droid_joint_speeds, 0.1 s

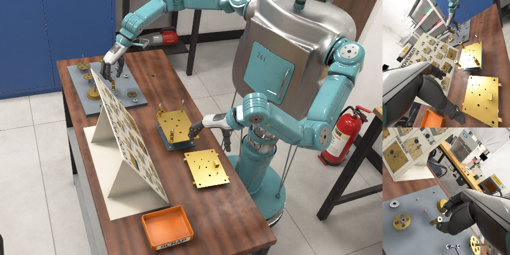R joints 51 69 -50 92 61 -53 23, 540 -437 933, 0 0 -100, 100 0 0, 25, tips 15 27 125, 24 66 126, 6 66 125. L joints 61 18 -27 84 62 -94 -29, 559 122 1032, 0 0 -100, -42 91 0, 96, tips 15 12 123, 21 -106 124, 4 -106 125. Torso joints 330. Base. Camera 1267 646 1892, -55 -48 -68, -73 67 12

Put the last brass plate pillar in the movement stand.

[-0.06, -0.01, -0.01, -0.02, -0.03, 0.08, 0.01, 0.74, 0.000, 0.000, 0.000, 0.000, 0.000, 0.000, 0.000, 0.000, 0.000, 0.00, 0.00, 0.00, 0.00, 0.00, 0.00, 0.00, 0.00, 0.000, 0.000, 0.000, 0.000, 0.000, 0.000, 0.000, 0.000, 0.000, 0.000, 0.000, 0.000, 0.00]
